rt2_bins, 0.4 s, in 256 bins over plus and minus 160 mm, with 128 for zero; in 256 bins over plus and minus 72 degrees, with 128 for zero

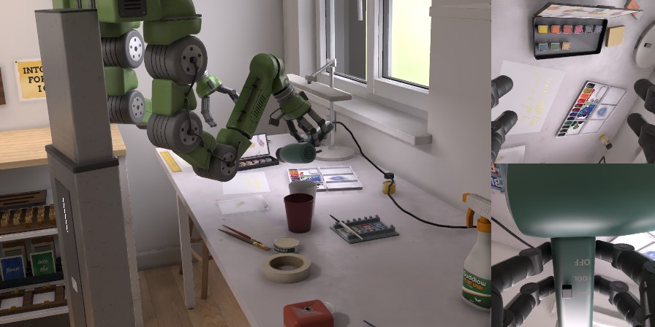R 521 -144 210, 50 -19 -85, 0 98 -22, 29, tips 18 -22 146, 18 23 146, -18 23 146, -18 -22 146. L 517 381 208, 43 -27 -86, 89 -3 45, 109, tips 19 63 147, 18 -62 147, -18 -63 146, -18 63 147. Base. Camera -527 -1574 649, 48 84 -27, 86 -51 -5

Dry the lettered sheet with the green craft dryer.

0 130 44 139 132 134 122 226 128 128 128 128 128 128 128 128 128 128 128 128 128 128 128 128 128 128 35 128 128 128 128 128 128 128 128 128 128 128 128 128 128 128
